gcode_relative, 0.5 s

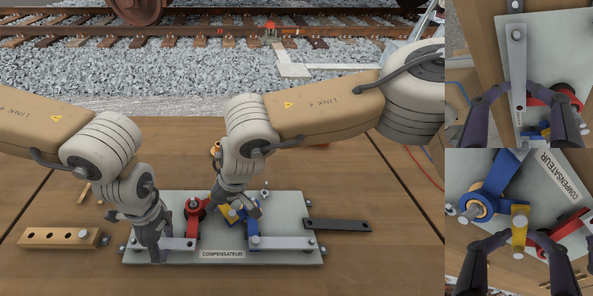R 383 -1 44, 17 12 -98, -60 80 0, 20, tips 0 -18 145, 0 18 146. L 290 127 37, -1 -9 -100, 100 -4 0, 19, tips 0 18 145, 0 -18 146. Base. Head 0 45. Camera 103 1 535, 70 0 -71, 0 -100 0

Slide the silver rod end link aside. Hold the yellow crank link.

T1 G91 G1 X-23.6 Y-25.4 Z66.7 A0.0 B0.0 C-8.8 S5.0
T2 G91 G1 X-21.2 Y3.8 Z-4.2 A3.1 B-0.3 C-15.9 S4.7
